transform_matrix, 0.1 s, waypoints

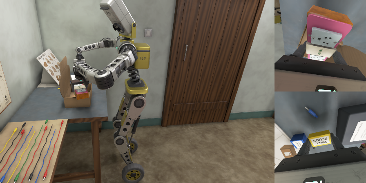R 450 -425 82, 0 24 -97, -100 -1 0, 63. L 381 140 140, 14 -38 -91, 94 34 0, 78. Base. Camera 193 1317 657, -17 -89 -41, -99 16 5
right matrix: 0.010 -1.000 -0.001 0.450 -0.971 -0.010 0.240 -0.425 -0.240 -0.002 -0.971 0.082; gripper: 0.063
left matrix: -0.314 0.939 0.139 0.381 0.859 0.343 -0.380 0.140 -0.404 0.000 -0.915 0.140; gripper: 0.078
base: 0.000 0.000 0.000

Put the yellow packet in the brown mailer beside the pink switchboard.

right matrix: 0.010 -1.000 -0.001 0.450 -0.970 -0.010 0.241 -0.423 -0.241 -0.001 -0.970 0.082; gripper: 0.054
left matrix: -0.059 0.998 0.027 0.380 0.910 0.065 -0.409 0.041 -0.410 0.001 -0.912 0.135; gripper: 0.067
